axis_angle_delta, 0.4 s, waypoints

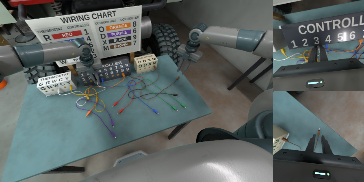R 555 -487 81, 0 0 -100, -88 -48 0, 26. L 677 70 48, 5 0 -100, -1 -100 0, 11. Base. Camera 124 -25 633, 55 -18 -82, -32 -95 0

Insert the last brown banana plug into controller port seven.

right position: -0.1 -0.1 -1.6; rotation: 0.10 0.01 -0.99 0.5
left position: 2.3 0.0 0.5; rotation: -0.01 -1.00 -0.03 3.7; gripper: 0.0
base: 0.0 0.0 0.0
